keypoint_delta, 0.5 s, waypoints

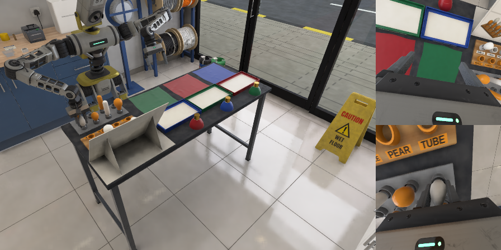R -616 913 1118, 0 100 0, -75 0 -66, 34. L -183 702 1436, 31 88 -37, -75 0 -66, 110. Base. Camera 967, 0 64 77, 100 0 0

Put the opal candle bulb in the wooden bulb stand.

R500450500497500496504500503 B500500500
